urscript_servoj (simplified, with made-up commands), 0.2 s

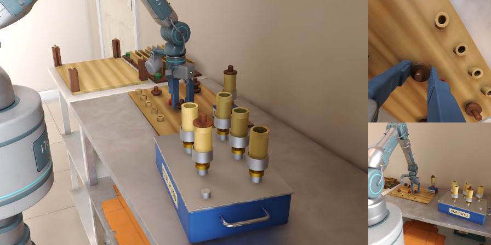R joints -26 50 95 0 35 -24, 561 255 29, 0 0 -100, -76 64 0, 40. Torso joints 208. Base. Camera 456 -1042 572, 9 90 -43, 99 -10 -1
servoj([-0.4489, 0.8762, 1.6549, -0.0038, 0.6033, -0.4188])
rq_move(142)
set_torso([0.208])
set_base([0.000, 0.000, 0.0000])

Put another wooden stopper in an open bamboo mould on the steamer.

servoj([-0.4132, 0.8087, 1.7022, -0.0023, 0.6231, -0.4556])
rq_move(169)
set_base([0.000, 0.000, 0.0001])
